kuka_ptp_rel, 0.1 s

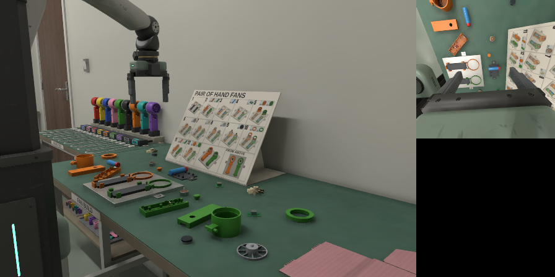R joints 75 16 2 93 -1 71 -73, 182 -473 243, 0 0 -100, 0 -100 0, 110. Torso joints 425. Base. Camera -756 82 304, 75 -64 -18, -65 -76 -1

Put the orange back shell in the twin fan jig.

PTP_REL {A1 0.08, A2 -0.04, A3 -0.02, A4 0.03, A5 0.05, A6 -0.01, A7 -0.11}
SET_base({forward 20.9, left 0.0, turn_left 0.00})
